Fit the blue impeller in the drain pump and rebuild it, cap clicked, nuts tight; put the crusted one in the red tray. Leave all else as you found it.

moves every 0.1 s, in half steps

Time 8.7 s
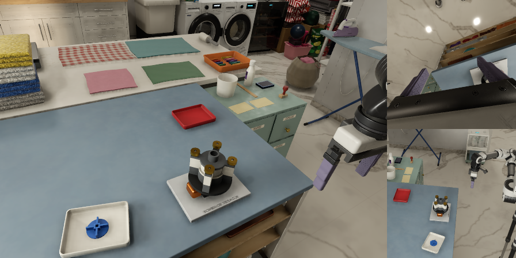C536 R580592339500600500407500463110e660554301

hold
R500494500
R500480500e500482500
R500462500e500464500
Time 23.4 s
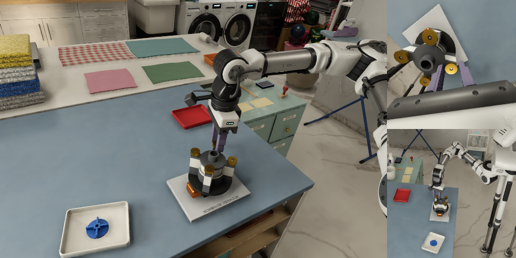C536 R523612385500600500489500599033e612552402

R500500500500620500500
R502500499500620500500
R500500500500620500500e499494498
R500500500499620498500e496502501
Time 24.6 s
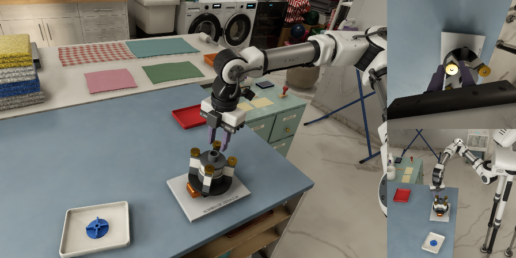C536 R523612385500600500574500433033e612544399

R500500500500530500500
hold
R500500500
hold
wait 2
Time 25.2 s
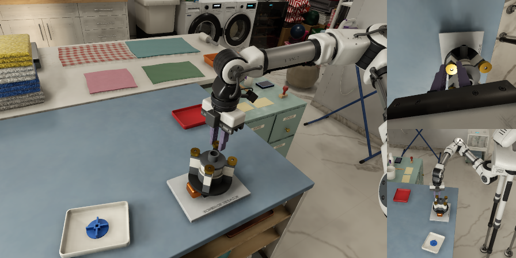C536 R523612385500600500565500424023e612542399

R500500500500454500500e500522508
R500500500500406500500
R500500500500382500500
R500500500500380500500
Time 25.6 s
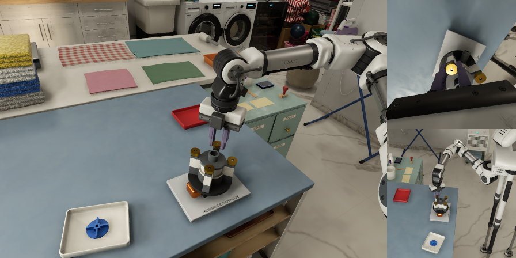C536 R523612385500600500594500466023e612548401

R499500498500380500500e499542513
R499500498498380501500
R499500498498380501500
R501500498498380501500
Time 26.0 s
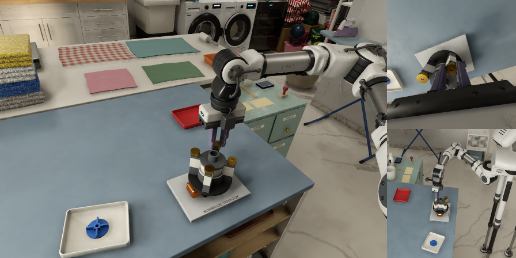C536 R522612385500600500588500547023e611555403

R502500499498378501500
R502500499498378501500
R502500499498380501500
R502500499498380501500
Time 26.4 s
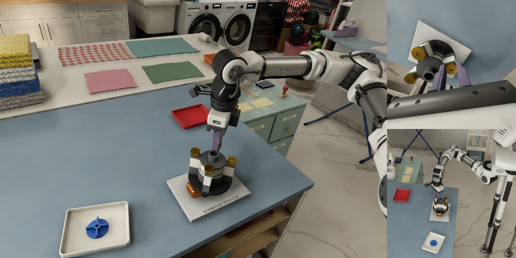C536 R522612385500600501523500597023e611561404

R502500499498380501500e495534505
R502500499498380501500
R502500501498380501500
R502500501500380500500
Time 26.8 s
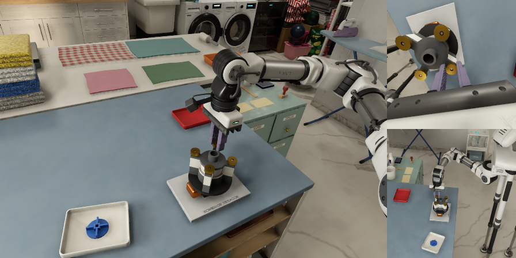C536 R522612385500600500442500582023e610567405

R502500501500380500500e502498499
R502500501500380500500e506488498
R501500502500380500500
R501500502500380500500
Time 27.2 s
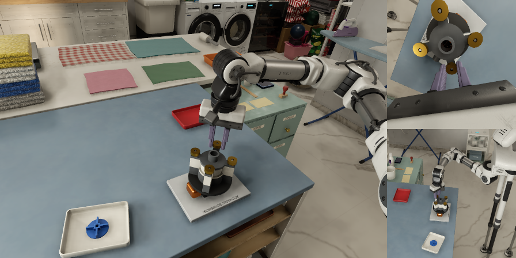C536 R523612384500600500402500521023e610567405

R501500502500380500500e498504501
R501500502500380500500e506484498
R501500502500380500500
R499500502498380501500
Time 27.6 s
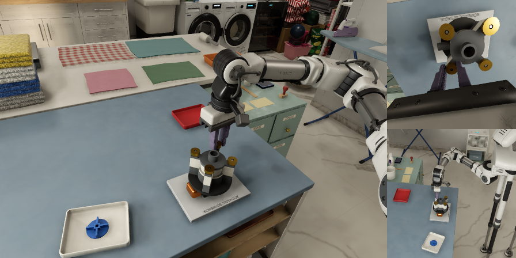C536 R523612384500600500426500433023e610566405

R499500502498380501500
R499500502498388501510
R498500501500426500500
hold
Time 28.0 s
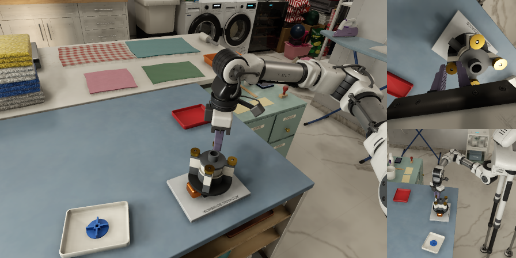C536 R523612385501600500489500401023e609570406

hold
R500500500498508501500
R500500500500546500500
R500500500500590500500
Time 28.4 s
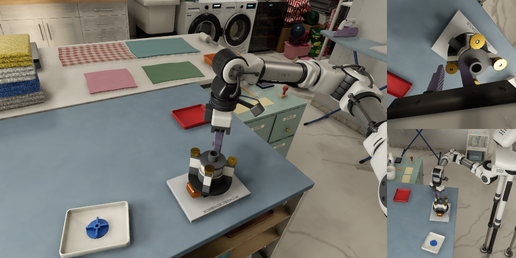C536 R523612385500600500480500402033e609569406

R500500500500616500500
R500500500500620500500
R501500502502620499500
R500500500502620499500
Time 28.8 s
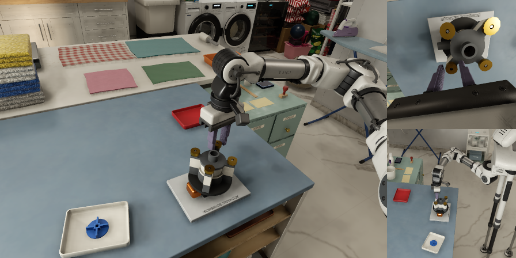C536 R523612385500600500414500448033e610565405

R500500500500620500500
R500500500500620500500
R501500502500620500500
R500500500500620500500
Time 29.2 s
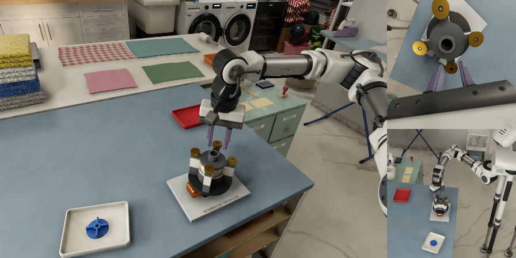C536 R523612385500600500404500530033e611559404

R500498500500620500500
R500498500500620500500
R500500500502620499500
R500500500502620499500
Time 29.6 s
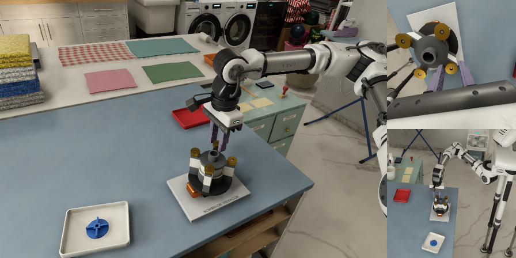C536 R523612385500600500459500591033e612552402

R500500500500620500500e502472491
R500500500500620500500
R500500500500620500500e501492498
R500500500500620500500e502498499
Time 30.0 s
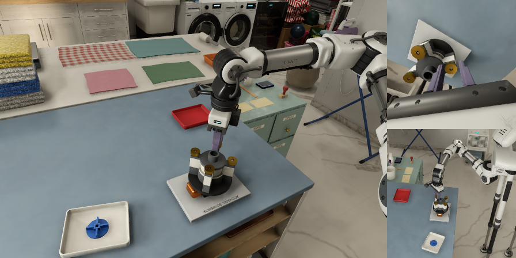C536 R523612385500600500541500591033e612547401

R500500500500620500500e502504501
R500500500502620499500e496504501
R500500500500620500500
R500500500500620500500e502504501
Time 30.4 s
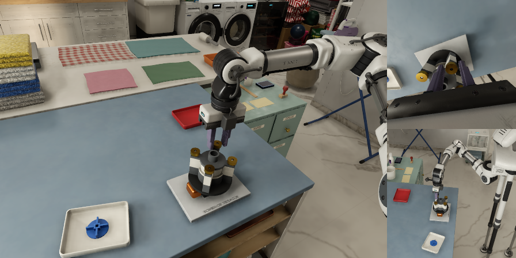C536 R523612385500600500595500530033e612547401

R501498502499622498500e501504502
R500500500499620498500
R500500500499620498500e502496499
R499500498502612499467e500500500
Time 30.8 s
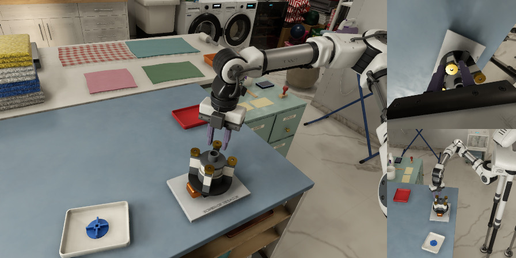C536 R523612385500600500591500458033e612546400

R500500500500574500500
R500500500500530500500
hold
R500500500
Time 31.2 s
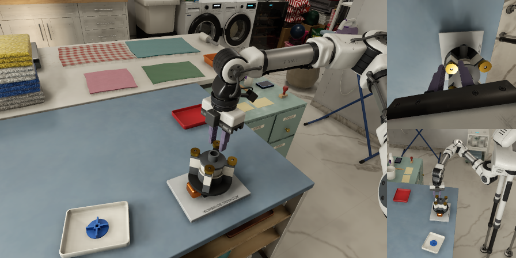C536 R523612385500600500564500423024e612546400

hold
hold
hold
R500500500500454500500
R500500500500406500500
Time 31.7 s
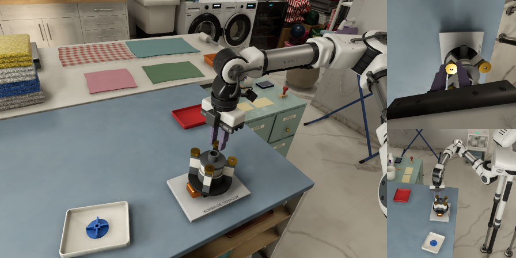C536 R523612385500600500572500431023e612547401

R500500500500382500500
R500500500500380500500e499540513
R500500500500380500500
R500500500500380500500
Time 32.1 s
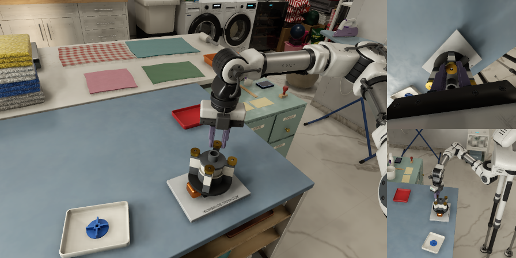C536 R523612385500600500600500497023e611555403

R500500500498380501500
R500500500498380501500
R500500500498380501500e498536507
R500502500498380501500
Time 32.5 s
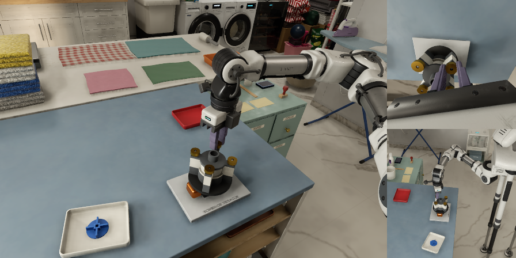C536 R523612385500600500561500579023e611561404

R502502499498380501500
R502502499498380501500
R502502499498378501500
R500502500498378501500
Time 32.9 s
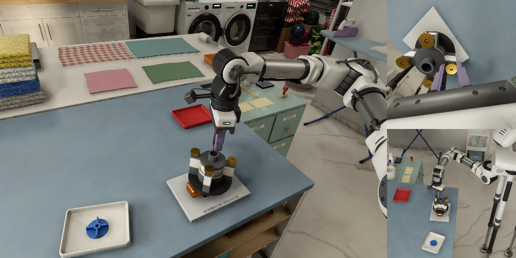C536 R523612385500600501481499598023e610566405

R500502500498380501500e501512502
R501502502498380501500e504494499
R501502502498380501500
R501502502498380501500
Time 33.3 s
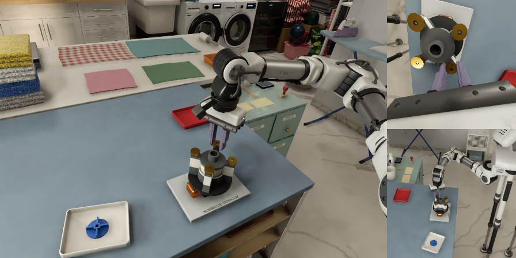C536 R523612385500600500414500551023e610566405

R501502502500380500500
R501502502500380500500e504490499
R501502502500380500500
R501502502500380500500
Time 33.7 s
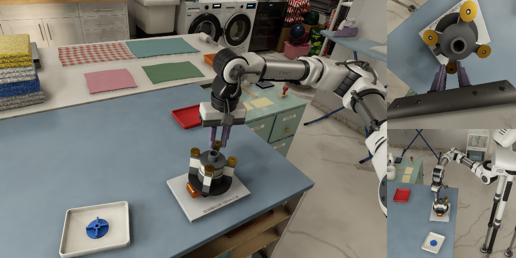C536 R523612385500600500405500469023e610567405

R501502502500380500500e496512501
R501502502500380500500e506484498
R500502500498380501500
R500502500498388501510
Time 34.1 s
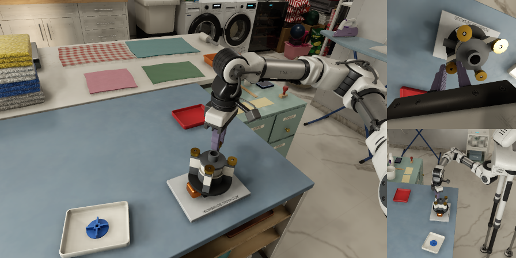C536 R523612385500600500460500408023e610566405

R500502500500426500500
R500502500500470500500
R500500500
R500498500498508501500
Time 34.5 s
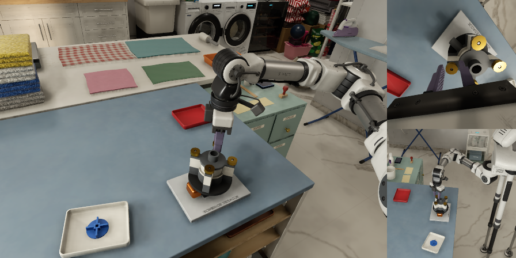C536 R523612385500600500492500400033e610568405

R500500500500546500500
R500500500500590500500
R500500500500616500500
R500500500500620500500
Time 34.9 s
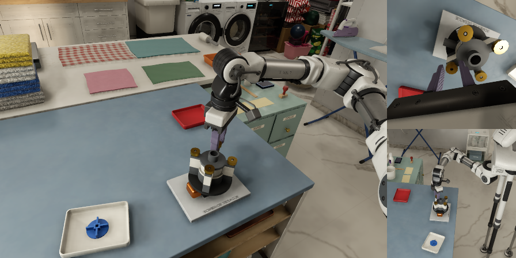C536 R523612385500600500452500412033e611565405

R500500500500620500500
R500500500500620500500
R500500500500620500500
R500500500500620500500
